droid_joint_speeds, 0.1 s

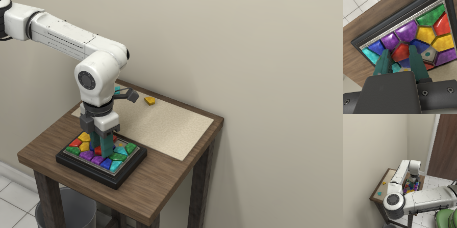R joints -12 89 98 124 -84 -85 110, 551 -253 64, 0 0 -100, 68 74 0, 33. Torso joints 398. Base. Camera -245 -476 836, 78 5 -63, 10 -99 4

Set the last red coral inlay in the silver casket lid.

[0.00, -0.02, 0.03, -0.01, 0.03, 0.01, 0.01, 0.55, 0.000, 0.000, 0.000, 0.00]
